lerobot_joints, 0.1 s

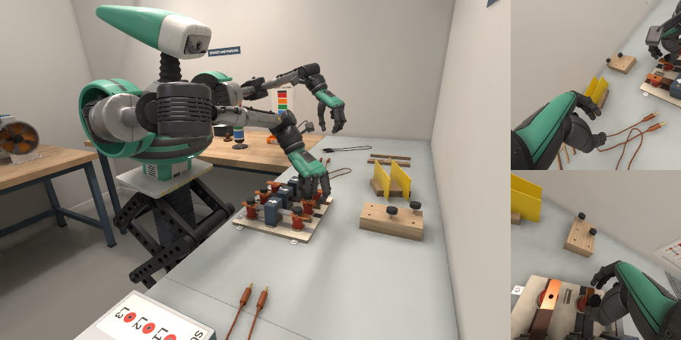R joints 109 13 -106 101 62 -87 111, 496 34 867, -4 1 -100, 94 -34 -4, 39, tips 14 17 124, 23 71 125, 7 71 125, -10 40 66, -22 39 60. L joints 112 93 -88 122 90 -65 11, 462 332 992, 0 0 -100, -94 34 0, 32, tips 15 -24 125, 23 -70 125, 6 -70 125, -10 -40 66, -22 -39 59. Torso joints 200. Base. Camera 701 -630 1216, -47 81 -36, 88 48 -6
{"right_j1.pos": 108.6, "right_j2.pos": 13.2, "right_j3.pos": -105.7, "right_j4.pos": 101.3, "right_j5.pos": 62.3, "right_j6.pos": -87.0, "right_j7.pos": 111.4, "right_grip.pos": 40, "right_thumb_x.pos": 13.9, "right_thumb_y.pos": 17.5, "right_thumb_z.pos": 124.4, "right_index_x.pos": 23.5, "right_index_y.pos": 71.0, "right_index_z.pos": 125.5, "right_middle_x.pos": 6.7, "right_middle_y.pos": 71.4, "right_middle_z.pos": 125.4, "right_ring_x.pos": -10.0, "right_ring_y.pos": 39.9, "right_ring_z.pos": 66.0, "right_little_x.pos": -21.6, "right_little_y.pos": 38.6, "right_little_z.pos": 59.9, "left_j1.pos": 111.8, "left_j2.pos": 92.8, "left_j3.pos": -88.1, "left_j4.pos": 121.8, "left_j5.pos": 90.1, "left_j6.pos": -65.3, "left_j7.pos": 10.7, "left_grip.pos": 33, "left_thumb_x.pos": 14.6, "left_thumb_y.pos": -23.7, "left_thumb_z.pos": 124.6, "left_index_x.pos": 23.4, "left_index_y.pos": -70.5, "left_index_z.pos": 125.4, "left_middle_x.pos": 6.4, "left_middle_y.pos": -70.0, "left_middle_z.pos": 125.4, "left_ring_x.pos": -9.6, "left_ring_y.pos": -39.9, "left_ring_z.pos": 65.9, "left_little_x.pos": -21.5, "left_little_y.pos": -38.9, "left_little_z.pos": 59.3, "t1.pos": 199.8, "forward.pos": 0.0, "left.pos": 0.0, "turn_left.pos": 0.0}

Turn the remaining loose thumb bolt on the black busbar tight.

{"right_j1.pos": 108.0, "right_j2.pos": 12.4, "right_j3.pos": -105.5, "right_j4.pos": 97.8, "right_j5.pos": 62.2, "right_j6.pos": -85.9, "right_j7.pos": 109.2, "right_grip.pos": 27, "right_thumb_x.pos": 15.2, "right_thumb_y.pos": 22.7, "right_thumb_z.pos": 124.2, "right_index_x.pos": 23.5, "right_index_y.pos": 70.8, "right_index_z.pos": 125.5, "right_middle_x.pos": 6.7, "right_middle_y.pos": 71.4, "right_middle_z.pos": 125.5, "right_ring_x.pos": -10.1, "right_ring_y.pos": 39.8, "right_ring_z.pos": 66.0, "right_little_x.pos": -21.3, "right_little_y.pos": 38.6, "right_little_z.pos": 59.8, "left_j1.pos": 111.8, "left_j2.pos": 92.6, "left_j3.pos": -88.2, "left_j4.pos": 121.7, "left_j5.pos": 90.0, "left_j6.pos": -65.4, "left_j7.pos": 10.8, "left_grip.pos": 32, "left_thumb_x.pos": 14.7, "left_thumb_y.pos": -23.8, "left_thumb_z.pos": 124.7, "left_index_x.pos": 23.4, "left_index_y.pos": -69.7, "left_index_z.pos": 125.6, "left_middle_x.pos": 6.5, "left_middle_y.pos": -69.9, "left_middle_z.pos": 125.5, "left_ring_x.pos": -9.6, "left_ring_y.pos": -39.9, "left_ring_z.pos": 66.0, "left_little_x.pos": -21.4, "left_little_y.pos": -39.5, "left_little_z.pos": 59.4, "t1.pos": 199.8, "forward.pos": 0.1, "left.pos": 0.1, "turn_left.pos": 0.0}
